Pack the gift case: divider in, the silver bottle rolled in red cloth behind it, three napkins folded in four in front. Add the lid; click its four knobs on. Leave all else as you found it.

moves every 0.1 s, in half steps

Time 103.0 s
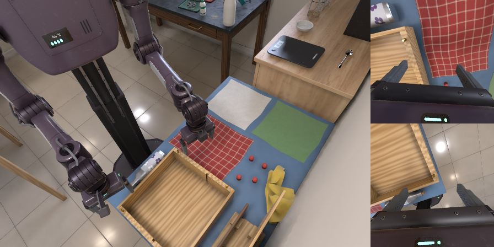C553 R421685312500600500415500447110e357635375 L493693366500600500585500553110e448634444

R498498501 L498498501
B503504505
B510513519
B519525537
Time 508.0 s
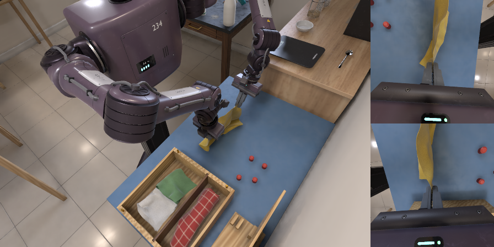C553 R505693374502599515575508434001e465579318 L538694412470593478425491566002e554593493

R518560482513500507500e507550501 L520558483515500503500
R518556482511500508500e511546508 L518556484515502503500
R519552481509500509500 L518552482515502503500
R520550483509500509500e513554511 L519550481516502505500
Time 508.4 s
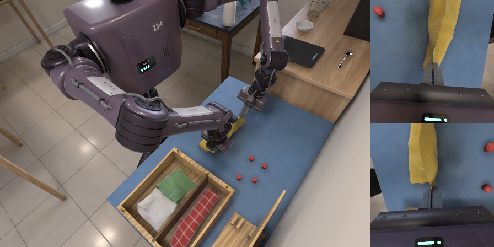C553 R510708370495597524574520435001e467589319 L544708408466594491427479565002e564597475

R519546481509500509500e507560510 L522546482514502506500
R519542481509500509500e511554517 L521540480513500504500
R521536480507500510500e516546526 L519536481513500504500
R521530480507500510500e515548528 L519530481512502505500
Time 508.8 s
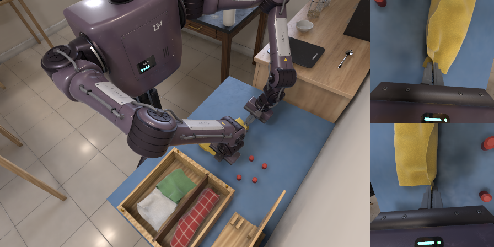C553 R515717365488595530572529437001e469601322 L548717404462593501428470563002e568601458

R519528481506500508500e513548529 L521526480509502504500
R518524482505500506500e513544534 L519524481509502504500e501514434
R513516486505500504500e511534530 L513518486508500503500
R507510492504500503500e513524525 L509508491504500500500
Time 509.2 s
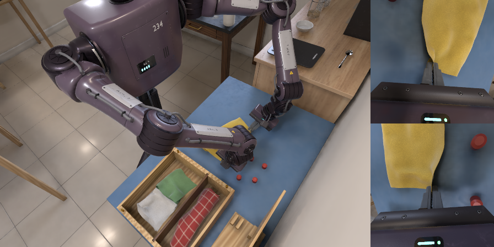C553 R519722362483592535570536439001e471610328 L553722399459591507430464561002e568605446

R501504497 L502502499
hold
L497498499
R497498499
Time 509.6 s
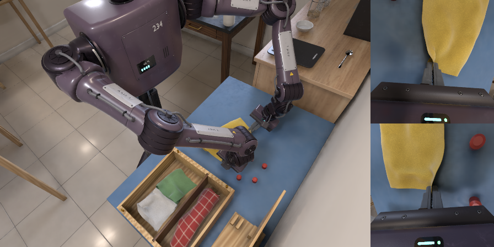C553 R520723361482592535570537439001e472611329 L553723399459591508430463561002e568605445

L497498499501500502500
L498498501
hold
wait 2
R496498500500500500516 L497498499500500500516
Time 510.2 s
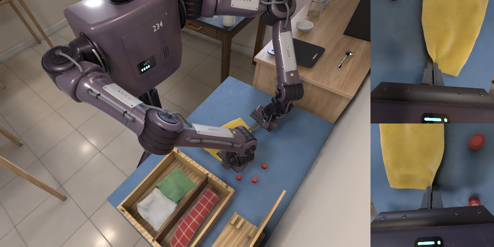C553 R520723361482592535570537439001e472611329 L554723399458591508430463561002e568605444

hold
hold
L496498502
hold
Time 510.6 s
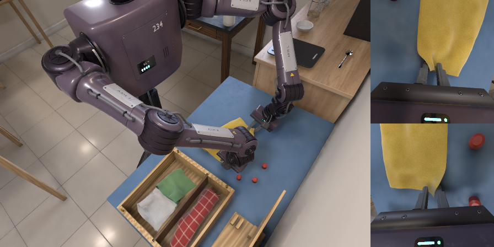C553 R520723361482592535570537439017e472611329 L554723399458591508430462561018e568605444

hold
R499496498 L500496500
R501490497 L505490497499500498500
R503478494e500500500 L511482492
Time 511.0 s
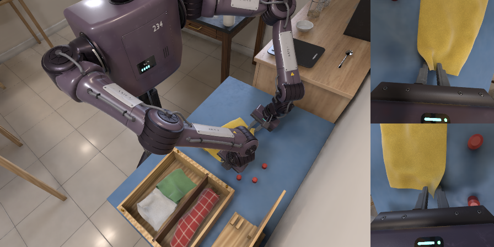C553 R520722361482592535570537439017e472610329 L554722399459591508430463561018e568605445

R508466489501502497500e497496490 L517472489501500497500
R507462487501502493504 L516468487505496497503
R502462487499500489500 L510470484509490495500
R495464491499502485511 L502478486515484494506
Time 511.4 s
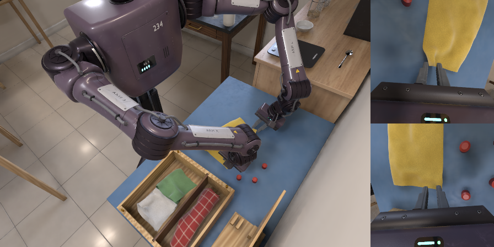C553 R522715358486593535571534438017e469607323 L558717396460591509428463559018e569602443

R488464495499502480500 L497482486519480492500
R487466496500502478517 L493484486520478492503
R487466498499504476500 L491484487523478492500
R487466498499504476506 L492484489523478492503
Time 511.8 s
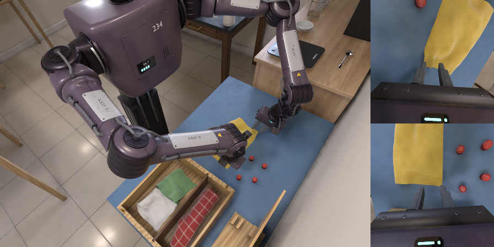C553 R520707357503594534574520436034e457603311 L557713393463591518417459538027e568602437

R487464498500502478500 L493484486520478492500
R486466498500502478506 L494486488520478492503
R487466498500502478500 L492486489523476492500
R487466498500502478506 L491486487523476492503
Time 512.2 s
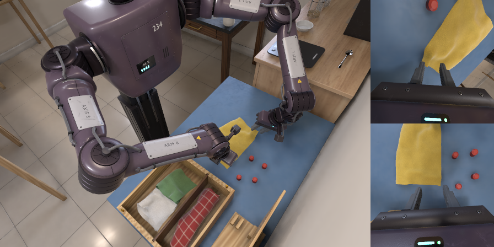C553 R518699356520592533575507435046e444600303 L556710390465590527410460515033e566602429

R487466498505502479500 L488490486520476492500e486494451
R486468498510502481505 L488494486519476492500e484494452
R487470498514502484500 L490498485516476492500e485504458
R488472499517500484505 L488502486516474492505e484506461
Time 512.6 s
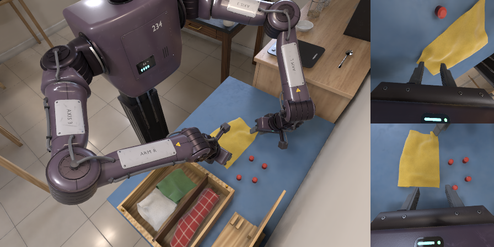C553 R515692355534586538575500433057e431599298 L554709386464587533407465492036e564602420

R489472501518500484500 L490502485516472492500e483502455
R488470499518500484505 L489500483516472492500e481504456
R487470498517500484500 L487500484517474493500e477514460
R488470499517500484505 L488502486517474493504e476518458
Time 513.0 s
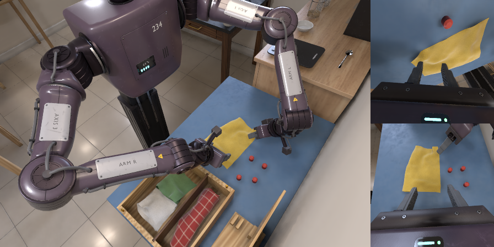C553 R513686355544575549575499433067e419600296 L552709382462585537409473468041e560603412

R488470499518500484500 L489502483516474492500e474512459
R488470499518500484506 L487500484516474492500e474508459
R488470499518498484500 L488500486516474492500e473510462
R488470499517498484505 L488502486516474492505e470510464
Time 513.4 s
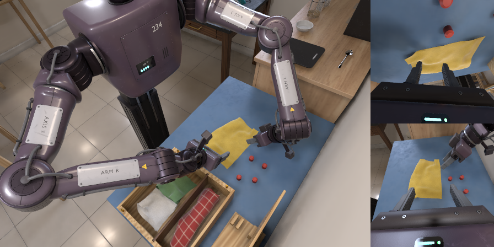C553 R511679354552562559575499434078e408602296 L550710378459582539416484447045e555605405

R488470499517500484500 L488502486515472494500e470512464
R488470499518500486504 L488502486515474494500e466512466
R488472499518500486500 L488502486514476493500e468512465
R490476498514500488500 L490500489512480494500e472512472
